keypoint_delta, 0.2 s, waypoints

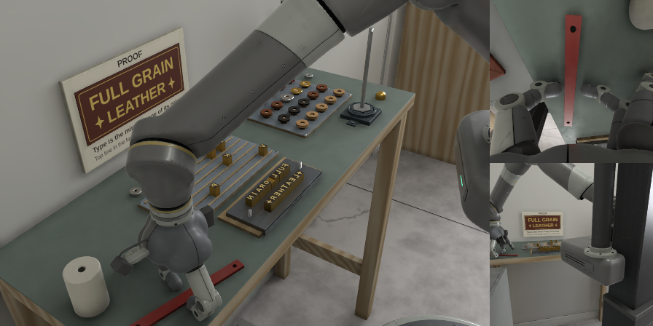R -115 627 533, 0 100 0, -64 0 77, 31, tips 0 -28 158, 30 124 158, 0 26 160, -30 124 158. Base. Camera 631, -2 57 82, 100 3 0

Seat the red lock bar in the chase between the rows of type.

R500498500503500496497500503t500501500i500501499m500500500r500501500 B500500500
